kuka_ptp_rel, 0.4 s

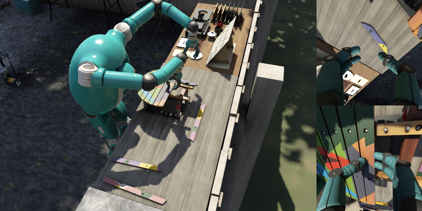R joints 96 8 -71 64 95 -92 77, 400 133 902, -24 1 -97, 97 -4 -24, 15, tips 0 -16 143, 12 16 145, -12 17 145. L joints 102 89 -102 94 -74 73 -126, 459 435 950, -1 0 -100, -84 -54 1, 39, tips 0 29 145, 12 -27 146, -12 -27 146. Torso joints 471. Base. Camera 808 -1298 2134, -24 69 -69, 95 31 -2

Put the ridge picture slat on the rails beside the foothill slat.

R: PTP_REL {A1 -0.15, A2 -0.14, A3 -0.08, A4 -0.38, A5 -0.15, A6 0.11, A7 -0.31}
R: GRIP(0.3)
R: SET_thumb({thumb_x 0.0, thumb_y -12.9, thumb_z 10.9})
R: SET_index({index_x 0.0, index_y 9.3, index_z 4.1})
R: SET_middle({middle_x 0.0, middle_y 8.2, middle_z 4.0})
L: GRIP(38.9)
